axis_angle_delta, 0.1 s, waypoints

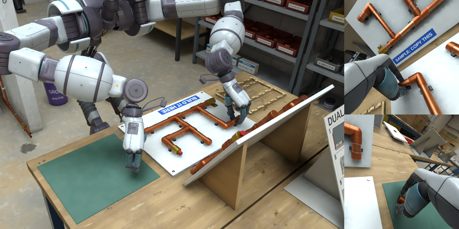R 806 -319 827, 0 0 -100, 70 -71 0, 21, tips 22 29 153, 22 87 154, 9 54 92. L 850 159 838, 1 15 -99, -100 -7 -2, 6, tips 21 -39 153, 24 -75 155, 9 -55 79. Base. Camera 1481 -783 1607, -61 55 -57, 65 76 4

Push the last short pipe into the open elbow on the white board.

right position: 0.0 0.0 -0.2; rotation: -0.11 -0.89 0.44 0.3; gripper: 2.2; thumb: 0.0 0.0 0.0; index: 0.0 0.1 0.0; middle: 0.0 -0.1 -0.1
left position: 0.0 -0.3 0.0; rotation: -1.00 0.00 0.00 1.5; gripper: 0.0; thumb: 0.2 -1.6 -0.5; index: 0.3 1.5 -0.5; middle: 0.0 0.1 0.1
base: 0.0 0.0 0.0
